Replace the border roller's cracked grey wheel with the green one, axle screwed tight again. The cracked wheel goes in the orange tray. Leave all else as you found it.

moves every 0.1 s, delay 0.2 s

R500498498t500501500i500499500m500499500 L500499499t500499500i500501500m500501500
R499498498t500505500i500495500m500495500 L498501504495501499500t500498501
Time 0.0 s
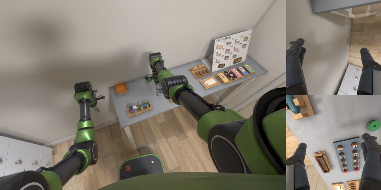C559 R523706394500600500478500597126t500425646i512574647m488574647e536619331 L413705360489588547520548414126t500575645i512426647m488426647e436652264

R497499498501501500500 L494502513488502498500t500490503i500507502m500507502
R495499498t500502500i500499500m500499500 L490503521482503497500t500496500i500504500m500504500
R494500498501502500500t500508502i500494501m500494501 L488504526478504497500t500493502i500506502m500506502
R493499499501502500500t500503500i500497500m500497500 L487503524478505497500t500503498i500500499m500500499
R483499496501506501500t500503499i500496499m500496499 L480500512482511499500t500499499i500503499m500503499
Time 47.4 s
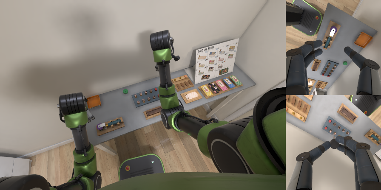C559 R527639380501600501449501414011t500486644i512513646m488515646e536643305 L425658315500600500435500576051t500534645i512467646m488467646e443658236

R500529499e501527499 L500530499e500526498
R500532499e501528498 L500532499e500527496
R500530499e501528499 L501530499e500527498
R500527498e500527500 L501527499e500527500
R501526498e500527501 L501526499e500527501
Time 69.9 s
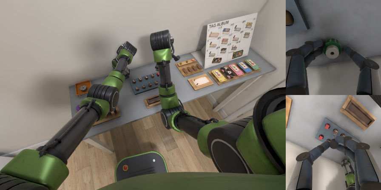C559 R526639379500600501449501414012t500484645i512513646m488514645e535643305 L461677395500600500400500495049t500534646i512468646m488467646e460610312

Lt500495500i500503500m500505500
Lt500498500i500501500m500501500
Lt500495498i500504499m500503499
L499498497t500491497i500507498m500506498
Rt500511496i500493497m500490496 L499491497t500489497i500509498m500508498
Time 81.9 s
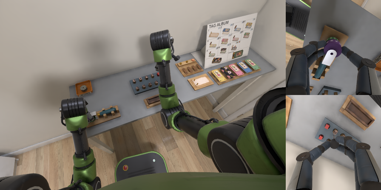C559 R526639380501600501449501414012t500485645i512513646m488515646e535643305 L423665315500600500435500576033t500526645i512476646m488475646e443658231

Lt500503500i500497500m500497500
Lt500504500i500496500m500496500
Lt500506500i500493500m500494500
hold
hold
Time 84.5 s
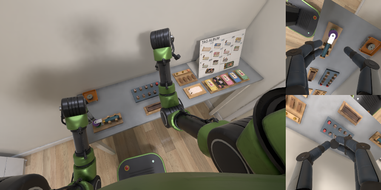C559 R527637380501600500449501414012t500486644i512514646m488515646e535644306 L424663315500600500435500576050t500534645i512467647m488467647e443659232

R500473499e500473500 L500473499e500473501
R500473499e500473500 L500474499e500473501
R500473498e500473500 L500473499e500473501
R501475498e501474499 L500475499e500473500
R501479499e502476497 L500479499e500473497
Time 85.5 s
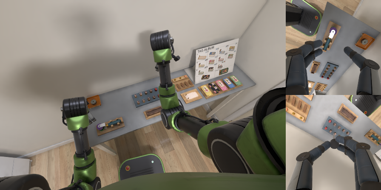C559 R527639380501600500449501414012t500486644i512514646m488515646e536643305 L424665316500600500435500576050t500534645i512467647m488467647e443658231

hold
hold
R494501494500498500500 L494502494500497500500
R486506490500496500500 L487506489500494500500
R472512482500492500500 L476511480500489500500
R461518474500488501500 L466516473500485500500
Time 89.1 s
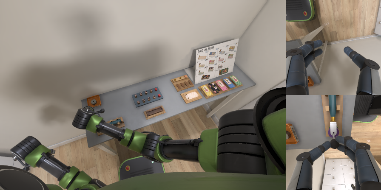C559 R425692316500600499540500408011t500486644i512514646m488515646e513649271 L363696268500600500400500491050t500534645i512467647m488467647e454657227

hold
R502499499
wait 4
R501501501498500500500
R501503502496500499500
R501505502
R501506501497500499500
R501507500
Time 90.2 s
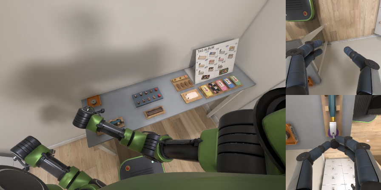C559 R425693317500600498540498409011t500486644i512514646m488515646e513648272 L363696269500600500400500491050t500534645i512467647m488467647e454657227

R501506500
R501506499
R501506499
R502507499
R502507499
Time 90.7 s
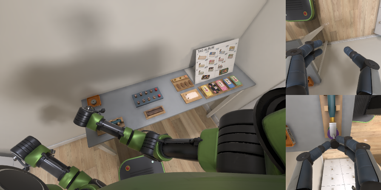C559 R425696317501600495540495409011t500486644i512514646m488515646e512648273 L363696268500600500400500491050t500534645i512467647m488467647e454657227

R502507499
R501506499
R501506499t500510496i500491497m500489496
R501506499t500509496
R501507499
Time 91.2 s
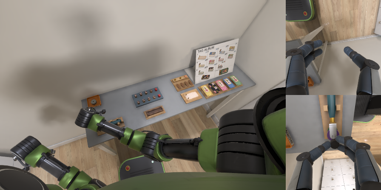C559 R425699317501600495540495409011t500486644i512514646m488515646e513648273 L363696268500600500400500491050t500534645i512467647m488467647e454657227

R501507500m500490496
R501507500
R501506500
R502506499
R502506499
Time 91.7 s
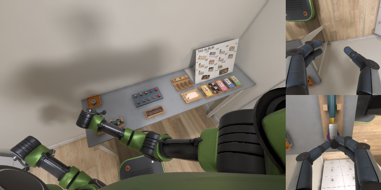C559 R425702317501600495540495409012t500486644i512514646m488515646e513648273 L363696268500600500400500491050t500534645i512467647m488467647e454657227

R502507499
R501507499
R501507499
R501506499
R501506499
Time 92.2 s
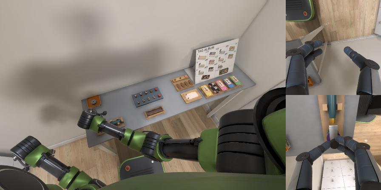C559 R425705317501600495540495409012t500486644i512514646m488515646e513648272 L363696268500600500400500491050t500534645i512467647m488467647e454657227

R501506499
R501506499
R501506499
hold
hold
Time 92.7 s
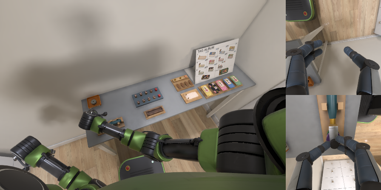C559 R425708317501600495540495409012t500486644i512514646m488515646e513648272 L363696268500600500400500491050t500534645i512467647m488467647e454657227

hold
hold
R502499499503501501500t500505498i500496498m500495498
R502499498505501501500t500499500i500499500m500499500
R502499498505501501500t500499500i500502500m500502500
Rt500498500i500503500m500503500
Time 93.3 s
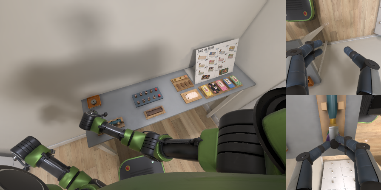C559 R425709317501600495540496408012t500485644i512514646m488515646e513648272 L363696268500600500400500491050t500534645i512467647m488467647e454657227

R501495498t500497500i500504500m500504500
R501492497t500500501i500498500m500498500
Rt500505499i500494499m500494499
R502495498t500510497i500491497m500491497
Rt500512495i500490496m500490496
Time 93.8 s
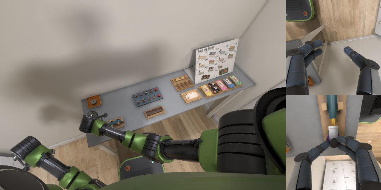C559 R426708316500600500539500408019t500482645i512517646m488518646e514649271 L363696269500600500400500491050t500534645i512467647m488467647e454657227

Rt500506497i500495498m500495498
Rt500503499i500497499
Rt500504499i500496499m500496499
Rt500505499i500495499
R501500499500502500500t500506498m500495499
R501500499500511500500i500494498m500494498
R501500499500524500500t500507497
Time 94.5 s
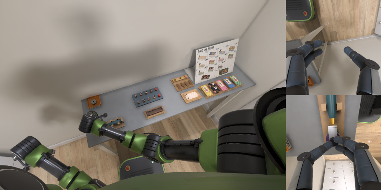C559 R426707316500600500539500408004t500489643i512509645m488511645e514649271 L363696269500600500400500491050t500534645i512467647m488467647e454657227

R500501499500542500500t500508496i500493497m500493497
R500501499500557500500t500509496i500492497m500492497
R500501499500566500500t500510496
R500501499500570500500
R501501499500571499500t500511495i500490496m500490496
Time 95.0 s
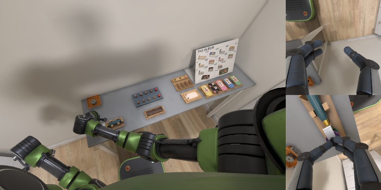C559 R425707316499600499491499400004t500489643i512509645m488511645e508646272 L362696269500600500400500491050t500534645i512467647m488467647e453657227

R501501499500571499500
R502501499500571499500t500513494i500489495m500489495
R502501499500571499500
R502501499499571499500
R502501499499572499500
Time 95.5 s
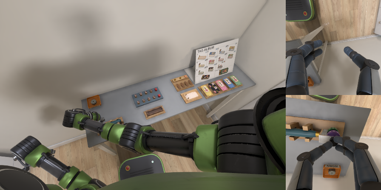C559 R425707316498600500411499455004t500489643i512509645m488511645e491633279 L362696269500600500400500491050t500534645i512467647m488467647e453657227

R502501499499572499500
R502501499499572499500
R502501499499571500500
R503501499499571501500
R503501499499572501500
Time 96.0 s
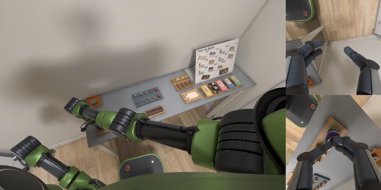C559 R425707316500600501415499553004t500489643i512509645m488511645e483621289 L363696269500600500400500491050t500534645i512467647m488467647e454657227

R502501498499572501500
R502501499499572501500
R502501498499572501500
R502501498499572501500
R502501498499572501500
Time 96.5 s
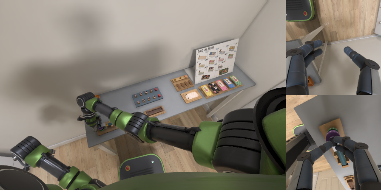C559 R425707316501600502501498600004t500489643i512509645m488511645e496633290 L363696268500600500400500491050t500534645i512467647m488467647e454657227

R502501498499571502500
R501501498500571502500
R501501499500571501500
R501501499500570501500
R501501499500560502500
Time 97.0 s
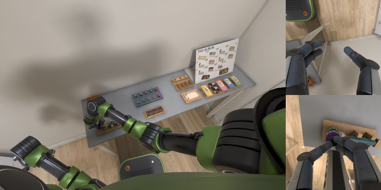C559 R425707316502600500586498551004t500489643i512509645m488511645e512646281 L363696268500600500400500491050t500534645i512467647m488467647e454657227

R500501499501547502500
R500500499501529502500t500508496i500494497m500494497
R500499499501515501500t500497501i500505500m500503500
R500498499t500489502i500512501m500510501
R501497499t500487503i500513502m500511502
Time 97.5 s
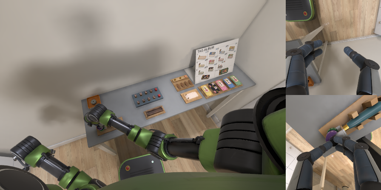C559 R425707316500600499599499483004t500489643i512509645m488511645e519651274 L362696269500600500400500491050t500534645i512467647m488467647e453657227

R501497499t500488503
Rt500495501i500504501
Rt500499500
hold
hold
R501501499500489500500
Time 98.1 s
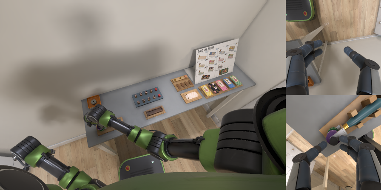C559 R425706316500600500598500480028t500477645i512522647m488522647e519651274 L363696268500600500400500491050t500534645i512467647m488467647e453657227

R502503499500476500500
R502503499500457500500
R502502500500443501500
R501499500500434501500
R500499500499431501500
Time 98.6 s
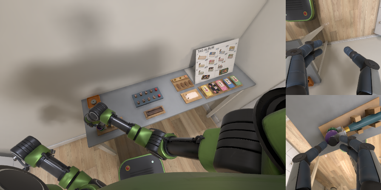C559 R425707315501600500600499503028t500477645i512522647m488522647e519650275 L363696269500600500400500491050t500534645i512467647m488467647e454657227

R500498499499429501500
R500498499499429501500
R501498499499429500500
R501498499499429500500
R501498499499429499500
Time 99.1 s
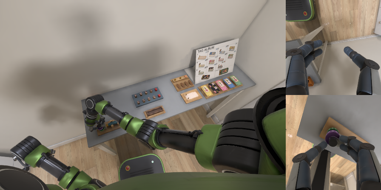C559 R425708315500600501545499589028t500477645i512522647m488522647e508643284 L363696268500600500400500491050t500534645i512467647m488467647e454657227

R501498499499429499500
R502498498499429499500
R502498498500429499500
R502498498500429499500
R502498498501429499500
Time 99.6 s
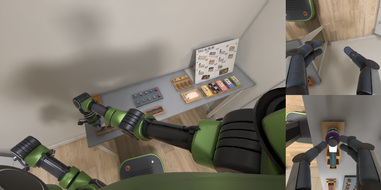C559 R425708316499600500447500585028t500477645i512522647m488522647e491628291 L363696268500600500400500491050t500534645i512467647m488467647e454657227

R503498498501429499500
R503498499501429499500
R502499500501429499500
R502499500501428500500
R502499500501428500500
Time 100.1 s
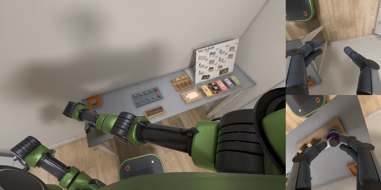C559 R426708315499600499400499499028t500477645i512522647m488522647e484623286 L363696268500600500400500491050t500534645i512467647m488467647e454657227

R502499500502428500500
R501499500502429500500
R501499500502431501500t500504500i500495500m500495500
R501499500502440501500t500511500i500489500m500489500
R502499500502453501500t500505499i500496499m500495499
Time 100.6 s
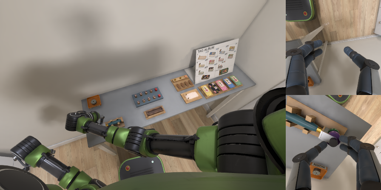C559 R425708316501600498449499414028t500477645i512522647m488522647e496638276 L363696269500600500400500491050t500534645i512467647m488467647e454657227

R501499500502471501500t500502500i500497500m500497500
R501499500501485501500t500502499i500498499m500498499
Rt500506499i500495499m500495499
hold
hold
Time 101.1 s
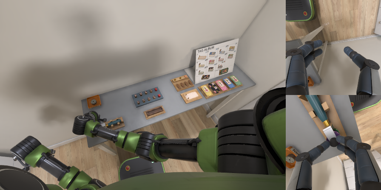C559 R425707316501600500500500400014t500484645i512514646m488515646e507645272 L363696269500600500400500491050t500534645i512467647m488467647e453657227

R502500499500502500500i500497499m500496499
R502500499500512500500t500503499i500497499
R501501499500525500500t500504499i500496499m500496499
R501501499500543500500t500504498
R501501499500557500500t500505498i500496499m500495498
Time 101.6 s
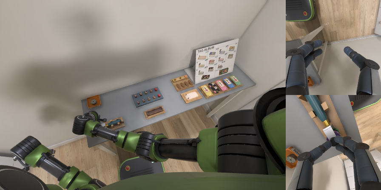C559 R425707316500600500494500400007t500488644i512511645m488512646e507645272 L363696269500600500400500491050t500534645i512467647m488467647e453657227

R501501499500566500500m500495498
R501501500500570500500t500505498i500495498m500494498
R502501500500571499500
R502501500500572499500t500506498i500494498m500493498
R503501499499572499500
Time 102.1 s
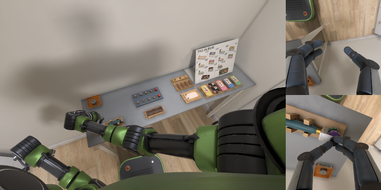C559 R425707316499600500422499437004t500490643i512510645m488511646e494636277 L362696269500600500400500491050t500534645i512467647m488467647e453657227

R503501499499572499500t500508497i500493497m500492497
R503501499499572499500
R503502499499572499500t500510496i500492496m500491496
R503502499499572500500
R503502500499572500500t500511495i500491496m500490495
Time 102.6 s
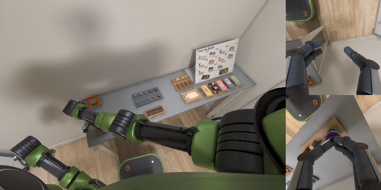C559 R425707316500600501406499534004t500489643i512510645m488511646e483621288 L363696269500600500400500491050t500534645i512467647m488467647e454657227

R503502499499572500500
R503502499499572500500t500513494i500489495m500488495
R503502499499572501500
R503502499499572501500t500514494i500488495
R503502499499572501500
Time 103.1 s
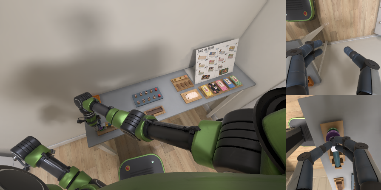C559 R425707316500600501480499598004t500490643i512510645m488511646e492629291 L363696269500600500400500491050t500534645i512467647m488467647e454657227

R503502499499572500500
R502502499499572500500
R502502499500572501500
R502502498500572501500
R502502498500570501500t500513494i500490495
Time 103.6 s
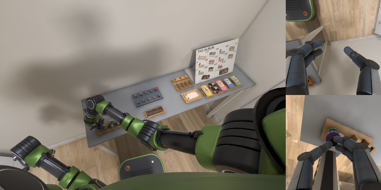C559 R425707316501600500573499568004t500490643i512510646m488511646e509644284 L363696269500600500400500491050t500534645i512467647m488467647e454657227

R501502498500561501500m500489495
R501502498500548502500t500512495
R501501499501530501500t500506497i500495497m500494497
R501500499t500496501i500505500m500504500
R501499499t500488502i500512501m500510500
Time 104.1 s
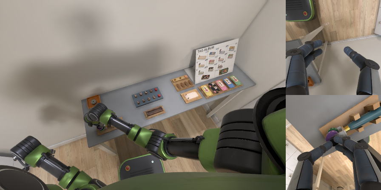C559 R425707316500600500599500488004t500490643i512510645m488511646e519650275 L362696269500600500400500491050t500534645i512467647m488467647e453657227

R501498498t500486503i500513502m500512501
R501498499t500487502i500509501m500509501
Rt500495501
Rt500499500m500501500
Rt500501500
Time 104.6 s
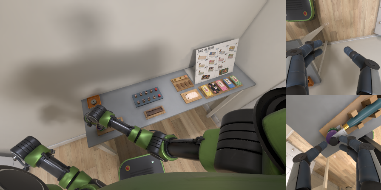C559 R425707316500600500598500480029t500476645i512521647m488522646e520651273 L363696268500600500400500491050t500534645i512467647m488467647e454657227

hold
R501499499t500501500
R501500499500494500500
R502502499500483501500
R502503500500467500500
R502502500500450500500
R501500500499438500500
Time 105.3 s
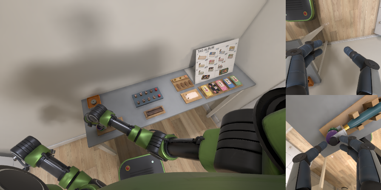C559 R425707316500600500600500491028t500477645i512522646m488522646e519651274 L363696269500600500400500491050t500534645i512467647m488467647e454657227

R500498499499431501500
R500498499499429501500
R500498499499428501500
R501498499499428500500
R501498499499429500500
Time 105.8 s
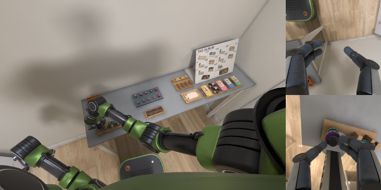C559 R425708316501600501569499572028t500477645i512522646m488522646e512646281 L363696268500600500400500491050t500534645i512467647m488467647e454657227

R501498499499429500500
R501498499499429499500
R502498499499428499500
R502498498500428499500
R502498498500429499500
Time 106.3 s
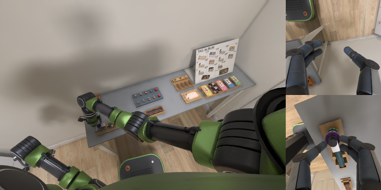C559 R425708316499600501474499597028t500477645i512522646m488522646e496632290 L363696268500600500400500491050t500534645i512467647m488467647e454657227

R502498498500429499500
R502498499501428499500
R503498499501428499500
R503498499501428499500
R502499499501428499500
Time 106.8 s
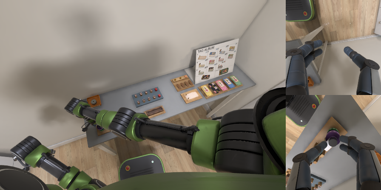C559 R425708316499600499404499527028t500477645i512522646m488522646e483620289 L363696268500600500400500491050t500534645i512467647m488467647e454657227

R502499500502428500500
R502499500502428500500
R502499500502429501500
R501499500502428501500
R501499500502434501500t500508500i500492500m500492500
